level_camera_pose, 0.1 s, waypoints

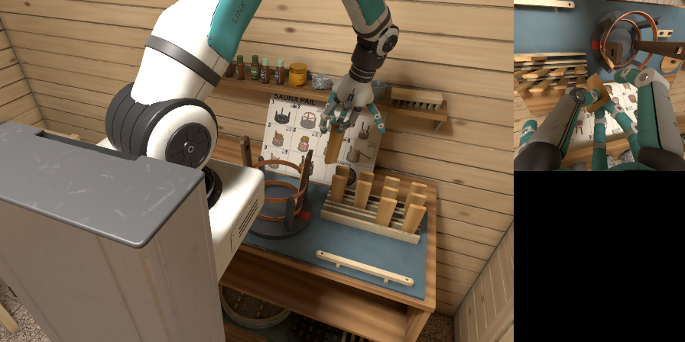R 220 472 823, -19 97 12, -21 -17 96, 8, tips 0 -12 148, 47 -16 147, 6 10 146, -7 10 146, -111 -36 130. Base. Camera 819, -1 61 79, 100 1 0
R555618456481597512479483596008t500500500i500500500m500500500r500500500l500500500 B500500500

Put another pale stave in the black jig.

R553618461478597504445485582000t500522486m493488492r507488492
